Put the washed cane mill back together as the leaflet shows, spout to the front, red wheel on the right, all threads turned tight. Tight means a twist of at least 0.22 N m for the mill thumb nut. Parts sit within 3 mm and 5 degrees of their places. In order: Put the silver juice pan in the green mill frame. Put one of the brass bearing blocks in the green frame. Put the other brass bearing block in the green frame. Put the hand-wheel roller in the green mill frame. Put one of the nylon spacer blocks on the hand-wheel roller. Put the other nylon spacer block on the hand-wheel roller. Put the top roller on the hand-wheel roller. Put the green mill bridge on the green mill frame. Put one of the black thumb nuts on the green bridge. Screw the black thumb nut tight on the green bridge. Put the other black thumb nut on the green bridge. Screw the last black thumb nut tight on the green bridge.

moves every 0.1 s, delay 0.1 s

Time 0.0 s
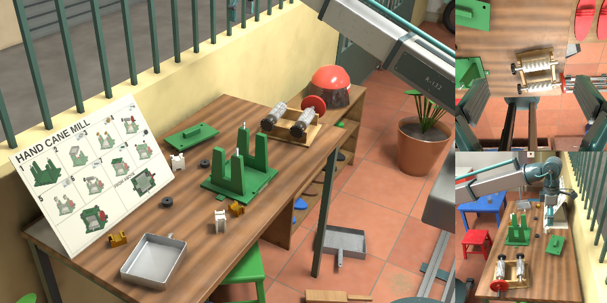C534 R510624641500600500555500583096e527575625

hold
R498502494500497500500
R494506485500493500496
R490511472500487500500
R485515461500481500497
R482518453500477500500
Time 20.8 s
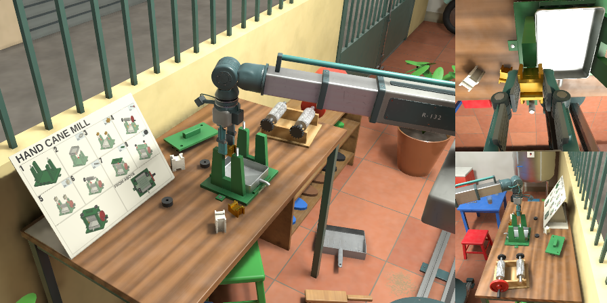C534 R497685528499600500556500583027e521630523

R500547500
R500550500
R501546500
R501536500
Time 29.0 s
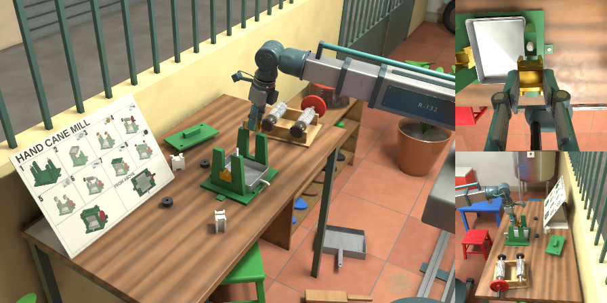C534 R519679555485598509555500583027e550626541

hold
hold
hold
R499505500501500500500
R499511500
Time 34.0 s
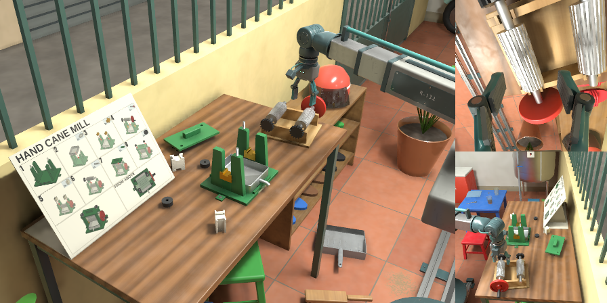C534 R567689616498600498421500562063e584634598

R524509531502479499500
R519507525502484499500
R512504515502490499500
hold
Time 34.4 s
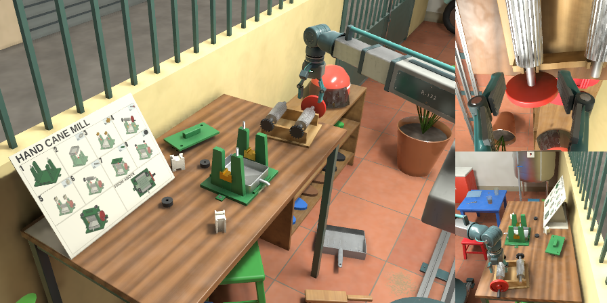C534 R574692625500600499411500545063e588636605

hold
hold
hold
R496508492
R492517484
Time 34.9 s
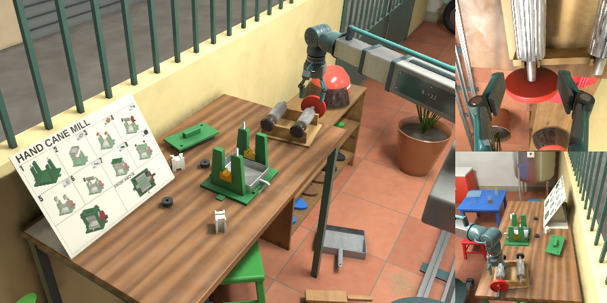C534 R575692626500600500410500543063e589636605

R489529477
R489536476500499501500
R492537482
R495532489
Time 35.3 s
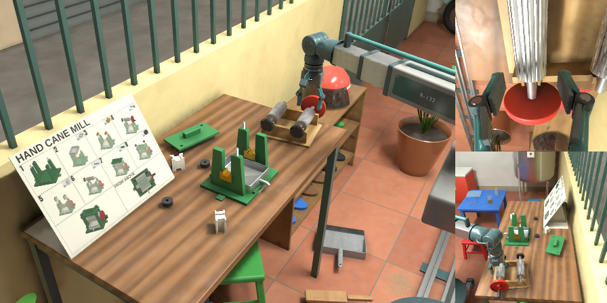C534 R571700619500600500410500543063e586645599

R498522496500500500500
hold
hold
hold
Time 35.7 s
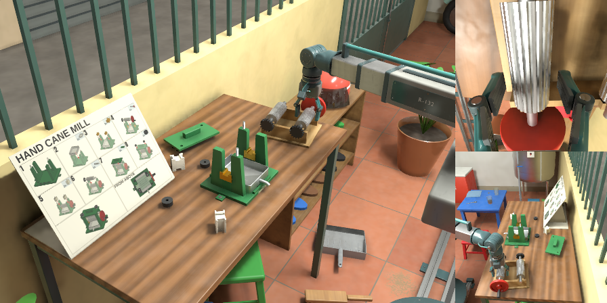C534 R571707618500600500410500543063e586649598

hold
R500500500500500500468
hold
hold
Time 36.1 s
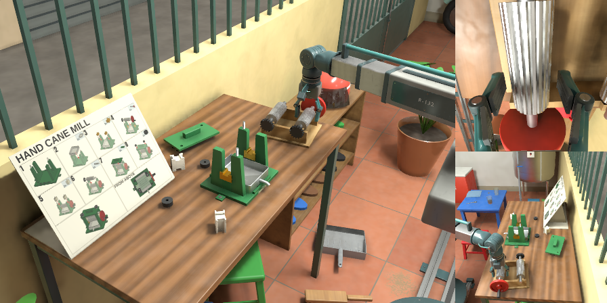C534 R571707618500600500410500543055e586649598

hold
R500500500
hold
R500498500
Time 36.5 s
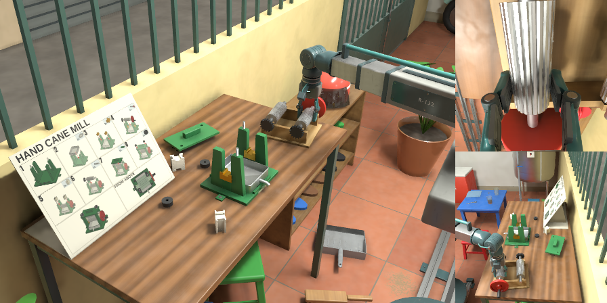C534 R571707618500600500410500543043e586649598

R500487500
R499473498
R492456490500501500500
R484446479500502500500
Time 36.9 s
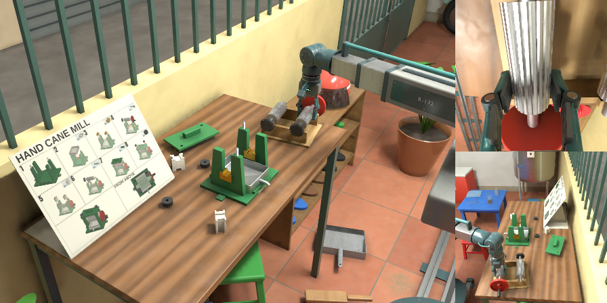C534 R570702617500600500410500543043e586645597

R473444467
R465450458500503500500
R460458451
R457466447500503500500
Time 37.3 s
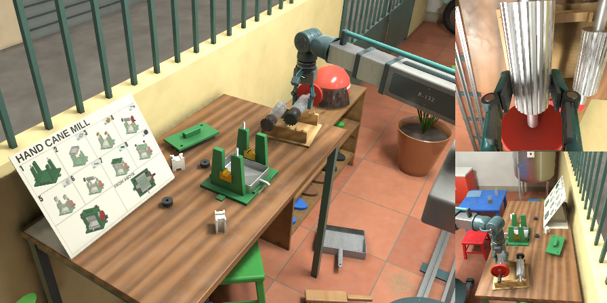C534 R561687606500600500411500546043e578632587

R455471445500503501500
R454474443499503501500
R453475443499503501500
R453476443499503500500
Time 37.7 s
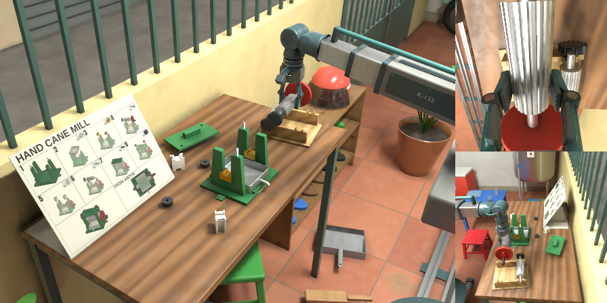C534 R546679589500600500413500549043e566626573

R453477443
R453477443500503500500
R453477443
R453479443500503501500
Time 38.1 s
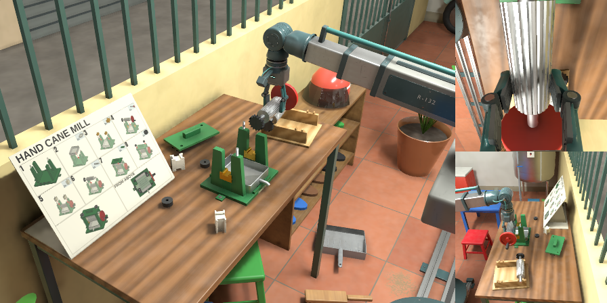C534 R531673572500600500414500552043e553620559

R453483443500503501500
R454489443
R458501449499502500500
R465513457499502500500
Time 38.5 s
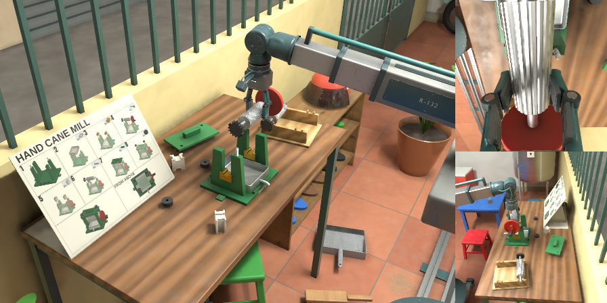C534 R517671554500600501416500554043e540618545

R477522472
R488524485
R496517494
hold
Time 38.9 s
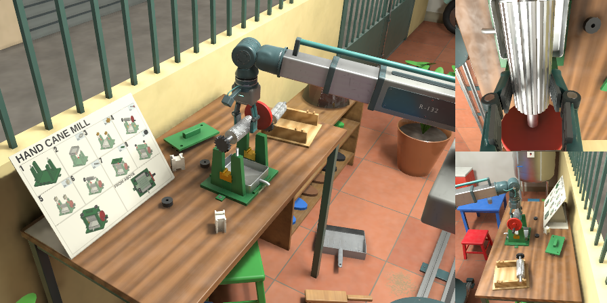C534 R511678547500600500417500555043e534624539

hold
R501497500
hold
hold
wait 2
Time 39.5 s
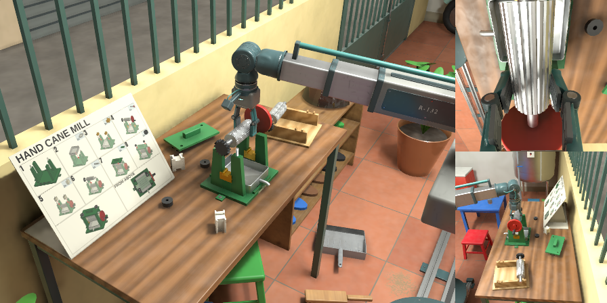C534 R511680547500600500417500555043e534625539

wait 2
R501500500500501499500
R502505500
R502511500
R501516499500500499500
R501525499
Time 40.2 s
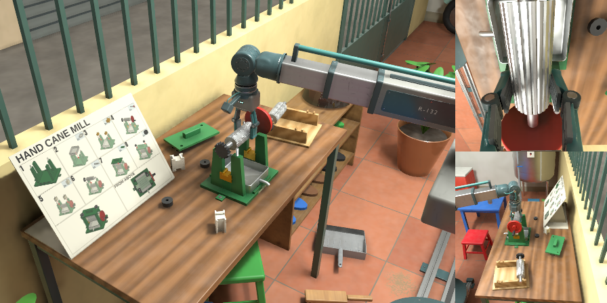C534 R511683547501600500417501556043e534629539

R500534499
R500537500
R501535500
R501528500
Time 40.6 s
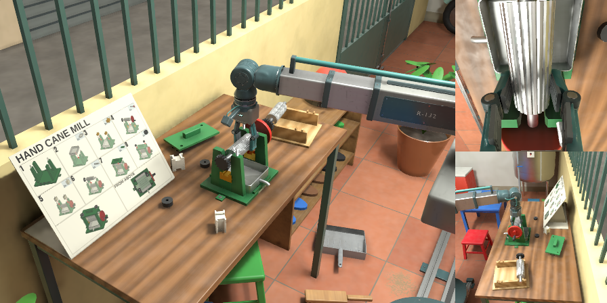C534 R511695547502600500417502556043e534639539

R501522500
R501516500
R501513500
R501508500
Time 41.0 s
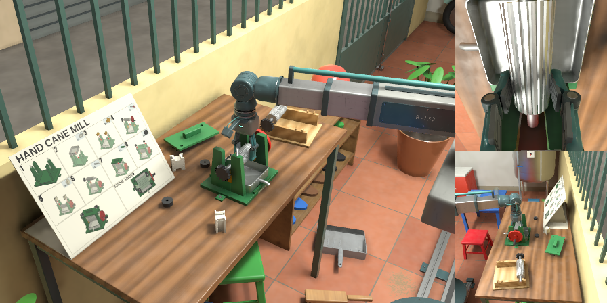C534 R511703547502600500417502556043e534645539

hold
hold
hold
R500500500500500500511
hold
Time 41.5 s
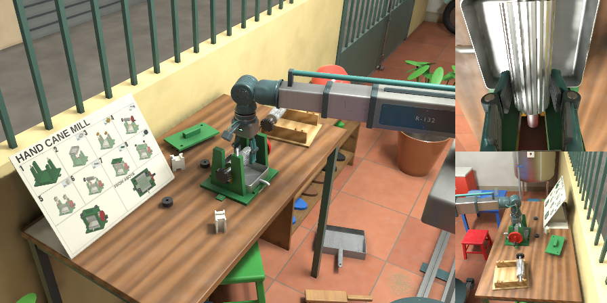C534 R511704547501600499417501556043e534647539

hold
hold
hold
hold
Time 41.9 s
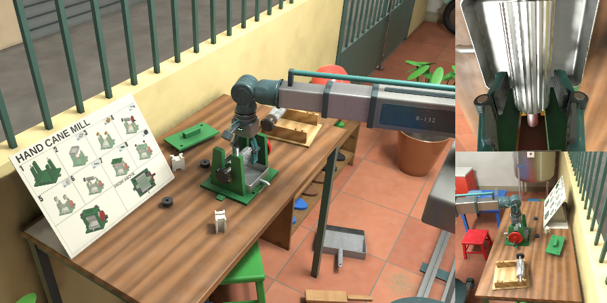C534 R511704547501600500417501556054e534647539

R501498499
R500488500
R500474500
R500456500
R498444500500501500500
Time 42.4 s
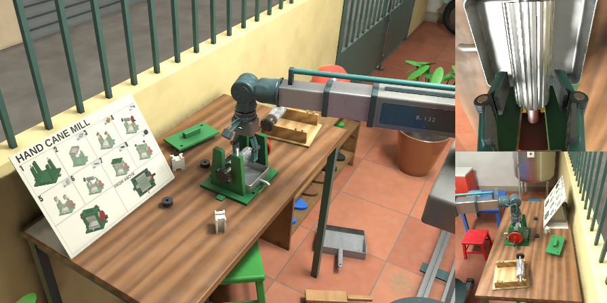C534 R511700547502600500417502556054e534641539

R488448503500505500500
R475460506500510500497
R458483510500516500500
R446502513500520500495
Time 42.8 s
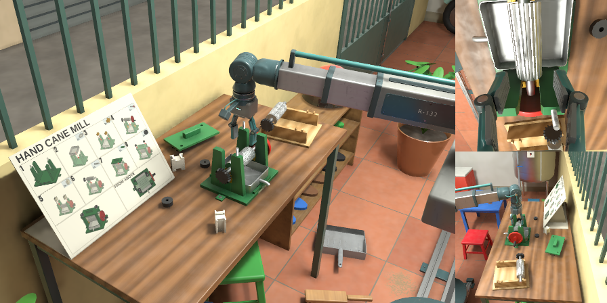C534 R507685548501600500420501560054e528630541

R438517515500523501500
R435524516501525501500
R434527516501525501500
R435528516501526501497
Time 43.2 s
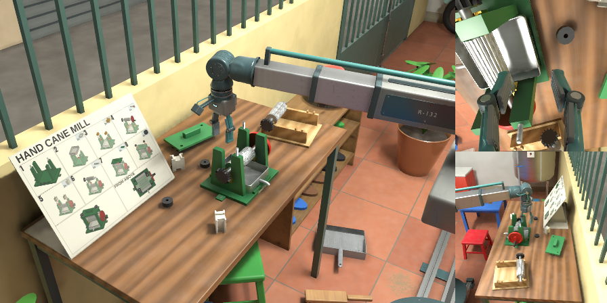C534 R489689553501600500437501578049e509635546

R436527515500525501500
R440526515500524501500
R449522512500520501500
R460517509500515501500
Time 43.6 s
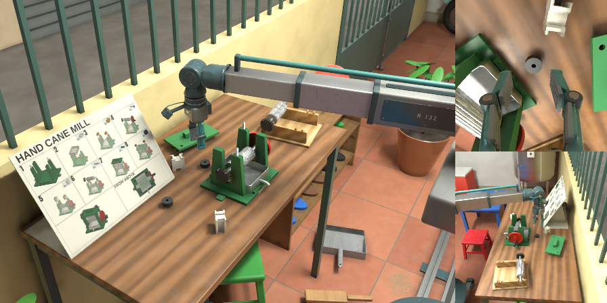C534 R469698558500600500460500592046e491642551

R475511506500509501500
R488506503500505500500
R496502501
hold
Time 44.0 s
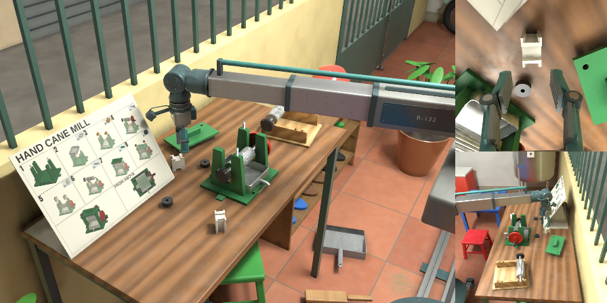C534 R461701560500600500470500595046e485644552

hold
hold
R495506499
R490513497
R486522496
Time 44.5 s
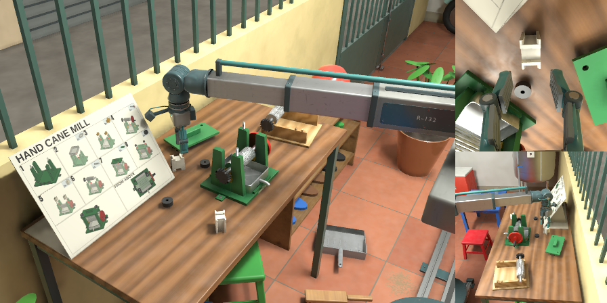C534 R460703560500600500471500596046e484645552

R486527496
R491527497
R495524498
R498516499
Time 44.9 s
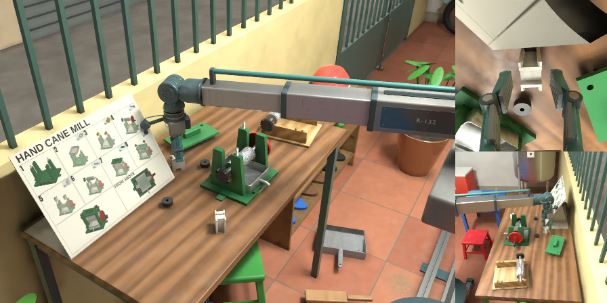C534 R456711559500600500471500596046e480653551

hold
R500503500
hold
hold
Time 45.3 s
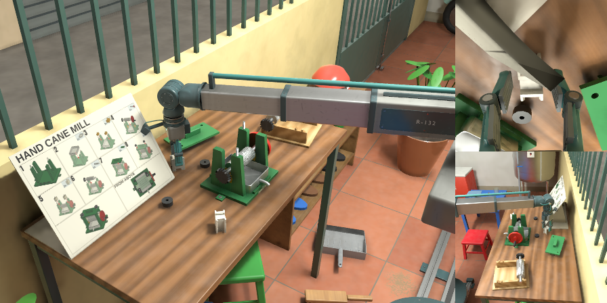C534 R456713559500600500471500596046e480654551

R500500500500500501469
hold
hold
hold
hold
